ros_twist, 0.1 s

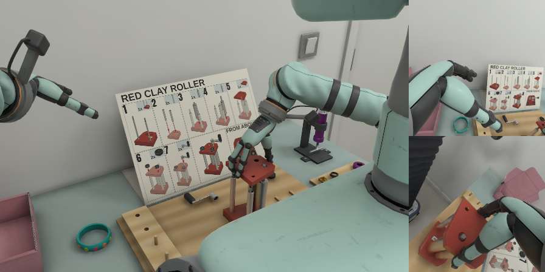R 433 -196 169, -1 1 -100, -1 100 1, 81, tips 13 -11 103, 18 84 106, 3 82 106. L 450 146 394, 14 -81 -57, -99 -17 0, 81, tips 13 10 103, 18 -89 104, 3 -90 105. Base. Camera -91 240 614, 76 -45 -48, -51 -86 0

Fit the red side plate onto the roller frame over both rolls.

right_twist: {linear: {x: 0.000, y: 0.000, z: 0.000}, angular: {x: 0.00, y: 0.00, z: 0.00}}
right_gripper: {position: 0.066}
right_thumb: {thumb_x: 0.000, thumb_y: 0.000, thumb_z: 0.000}
right_index: {index_x: 0.000, index_y: 0.000, index_z: 0.000}
right_middle: {middle_x: 0.000, middle_y: 0.000, middle_z: 0.000}
left_twist: {linear: {x: 0.000, y: 0.000, z: 0.000}, angular: {x: 0.00, y: 0.00, z: 0.00}}
left_gripper: {position: 0.081}
left_thumb: {thumb_x: 0.000, thumb_y: 0.000, thumb_z: 0.000}
left_index: {index_x: 0.000, index_y: 0.000, index_z: 0.000}
left_middle: {middle_x: 0.000, middle_y: 0.000, middle_z: 0.000}
cmd_vel: {linear: {x: 0.000, y: 0.000}, angular: {z: 0.00}}
